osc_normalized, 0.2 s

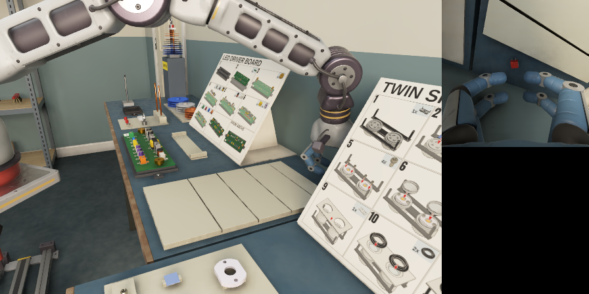R 623 -727 30, 24 -10 -96, 34 94 -1, 25, tips 18 -20 131, 18 21 130, -18 20 131, -18 -20 130. Base. Camera -45 -692 339, 87 32 -37, 35 -94 0

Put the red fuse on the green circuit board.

[-0.008, -0.004, -0.009, 0.007, 0.000, -0.028, 0.61, 0.000, 0.000, 0.000, 0.000, 0.000, 0.000, 0.000, 0.000, 0.000, 0.000, 0.000, 0.000, 0.000, 0.000, 0.000]
